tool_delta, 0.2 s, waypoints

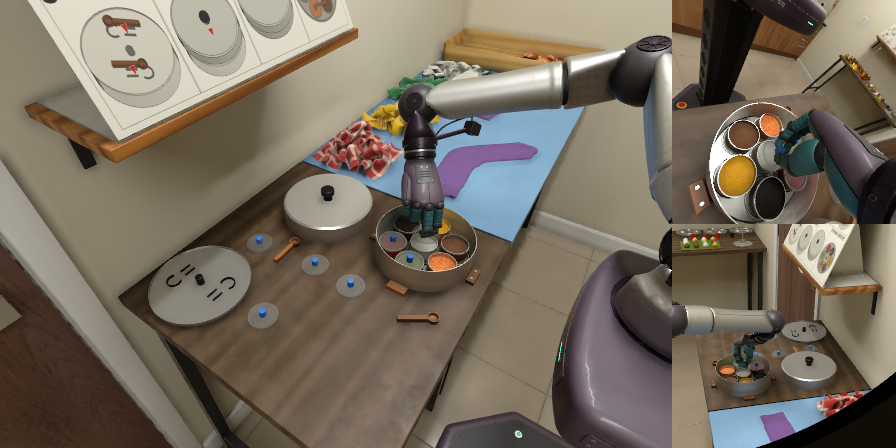R 166 545 585, 1 100 -3, 2 -3 -100, 4, tips 15 39 124, 23 58 125, 6 57 125, -10 43 56, -22 42 51. Base. Camera 1465, -2 67 74, 100 3 0

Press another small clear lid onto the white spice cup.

R499499518498500500496t501515494i499492497m500492496r500499500l501499501
